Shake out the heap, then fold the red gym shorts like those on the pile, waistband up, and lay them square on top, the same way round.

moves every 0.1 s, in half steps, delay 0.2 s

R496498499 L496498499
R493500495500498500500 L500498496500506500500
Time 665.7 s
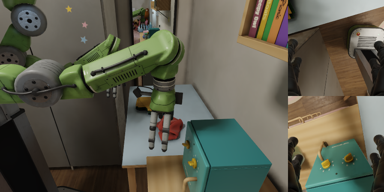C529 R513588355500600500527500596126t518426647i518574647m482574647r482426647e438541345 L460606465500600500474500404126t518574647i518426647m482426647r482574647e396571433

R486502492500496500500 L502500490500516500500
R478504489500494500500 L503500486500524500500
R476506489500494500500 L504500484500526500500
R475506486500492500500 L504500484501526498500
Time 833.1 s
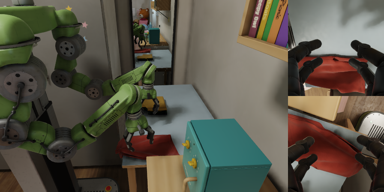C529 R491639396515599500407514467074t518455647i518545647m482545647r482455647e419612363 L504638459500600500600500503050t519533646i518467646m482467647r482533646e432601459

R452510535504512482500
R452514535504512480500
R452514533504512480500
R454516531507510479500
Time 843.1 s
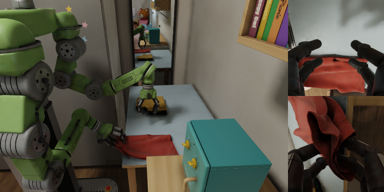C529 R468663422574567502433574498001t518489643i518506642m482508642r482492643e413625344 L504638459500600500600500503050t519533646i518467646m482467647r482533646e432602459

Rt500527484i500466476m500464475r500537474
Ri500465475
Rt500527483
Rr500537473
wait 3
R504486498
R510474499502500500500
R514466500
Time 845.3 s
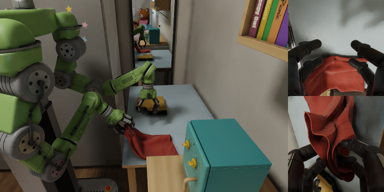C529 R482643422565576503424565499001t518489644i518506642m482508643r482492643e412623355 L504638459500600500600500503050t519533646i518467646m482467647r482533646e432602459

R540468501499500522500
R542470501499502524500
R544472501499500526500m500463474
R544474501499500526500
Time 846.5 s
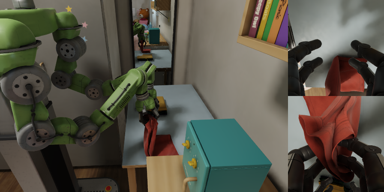C529 R509633423519598501402519498001t518490643i518507642m482508643r482492643e442607381 L504638459500600500600500503050t519533646i518467646m482467647r482533646e431601459

R544512499499500522500
R544512499500500520500
R542514501502500518500e555462513 Le502502500
R538516500502500516500
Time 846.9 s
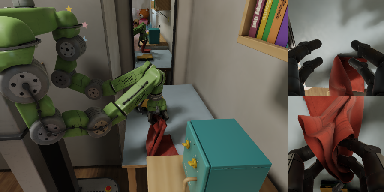C529 R518635424503600500400503498001t518490643i518507643m482508643r482492643e454599385 L504638459500600500600500503050t519533646i518467646m482467647r482533646e431601459

R538514499500500514500
R534516498501500510500t500527484
R534516500501500506500
R530518500
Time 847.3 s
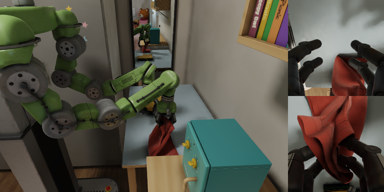C529 R526639424491600500400491498001t518490643i518507643m482508643r482492643e465593388 L504638459500600500600500503050t519533646i518467646m482467647r482533646e431602459

R528518499500500500500
R524518499500500500500t500527483i500463473r500538473
R524518499
R522520499
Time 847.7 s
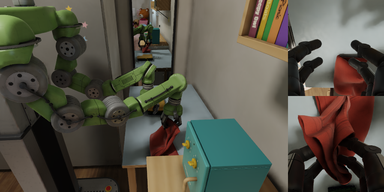C529 R532644424489599500401489498001t518490643i518507643m482508643r482492643e470591389 L504638459500600500600500503050t519533646i518467646m482467647r482533646e431601459

R522522501502500500500
R520524500
R518522500m500462473e522496505
R516522498e516496504
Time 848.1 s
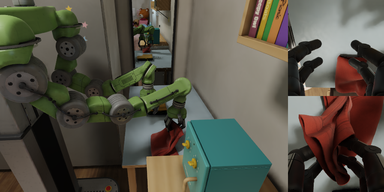C529 R537648425488599500401488497001t518490643i518507643m482509643r482492643e475589390 L504638459500600500600500503050t519533646i518467646m482467647r482533646e431601459

R516522498e518494502
R516522498e520488504
R514524498500500500500
R512522499
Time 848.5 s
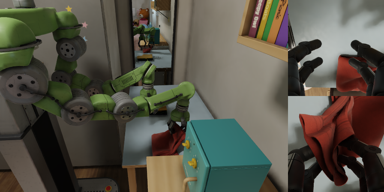C529 R541653424488599500401488497001t518490643i518507643m482508643r482492643e478588391 L504638459500600500600500503050t519533646i518467646m482467647r482533646e431602459

R510520499
R504512498
hold
R498498500
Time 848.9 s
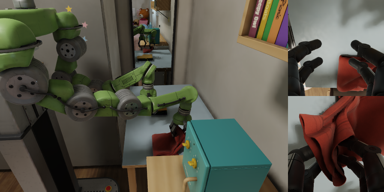C529 R543658425488599500401488498001t518490643i518507643m482508643r482492643e481585392 L504638459500600500600500503050t519533646i518467646m482467647r482533646e431602459

hold
hold
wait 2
R496496496
hold
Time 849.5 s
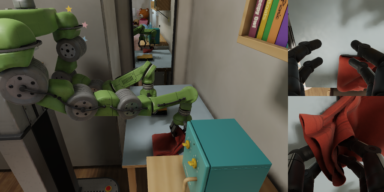C529 R543658425488599500401488498001t518490643i518507643m482508643r482492643e481585392 L504638459500600500600500503050t519533646i518467646m482467647r482533646e431602459

hold
hold
R500502500
R500508500
R502510500
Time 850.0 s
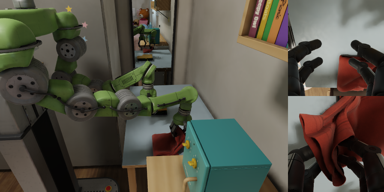C529 R543658424488599500401488498001t518490643i518507643m482508643r482492643e481585392 L504638459500600500600500503050t519533646i518467646m482467647r482533646e431602459

R502512500498500498500
R502510500
R500510500500498498500t500527484r500537473
R500504500t500520490i500472483m500471483r500528483
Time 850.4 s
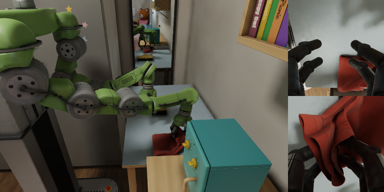C529 R544660425488599499401488497001t518490643i518507643m482508643r482492643e482584393 L504638459500600500600500503050t519533646i518467646m482467647r482533646e431602459

R500500498500500498500t500504499i500493497m500492497r500508497
R500496498t500490503i500511503m500510503r500489503
R498498498500500498500t500492503i500511503
R498496498500500498500t500486502i500518503m500516502r500483502
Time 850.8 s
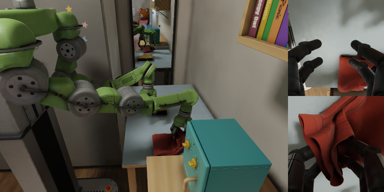C529 R545661425489599500401489497002t518489644i518508644m482509644r482491644e483583393 L504638459500600500600500503050t519533646i518467646m482467647r482533646e431602459

R498498498500500498500t500496500i500507501m500506501r500494501
Rt500494500i500507501m500507501r500493501
R498496498500500498500t500498500i500502500m500502500r500498500
Rt500492500i500508500m500508500r500493500
